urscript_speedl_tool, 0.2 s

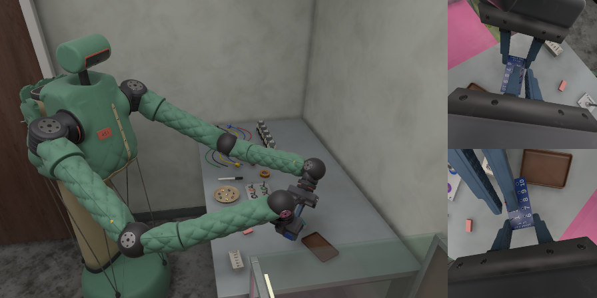R 215 867 845, 23 93 27, 77 -1 -64, 40. L 230 834 885, -45 71 -55, -77 0 63, 12. Camera 988, -1 51 86, 100 3 0

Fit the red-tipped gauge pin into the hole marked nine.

speedl(in_tool([0.001, 0.000, 0.001, 0.00, 0.00, 0.00]), a=5) # right
rq_move(186) # right
speedl(in_tool([-0.001, 0.000, -0.001, 0.00, 0.00, 0.00]), a=5) # left
rq_move(255) # left
